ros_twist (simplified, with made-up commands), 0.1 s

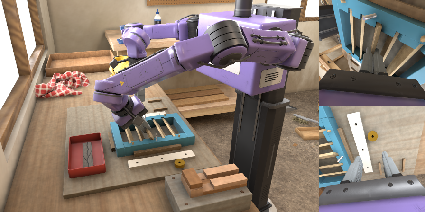R 425 -112 898, 0 0 -100, -21 -98 0, 49. L 481 55 858, -60 -17 -78, 80 -17 -57, 6. Base. Camera 813 788 1309, -42 -80 -42, -88 47 -1

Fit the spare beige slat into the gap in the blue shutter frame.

right_twist: {linear: {x: 0.000, y: 0.000, z: 0.000}, angular: {x: 0.00, y: 0.00, z: 0.00}}
right_gripper: {position: 0.049}
left_twist: {linear: {x: -0.022, y: -0.001, z: -0.026}, angular: {x: 0.07, y: -0.06, z: -0.04}}
left_gripper: {position: 0.000}
cmd_vel: {linear: {x: 0.000, y: 0.000}, angular: {z: 0.00}}
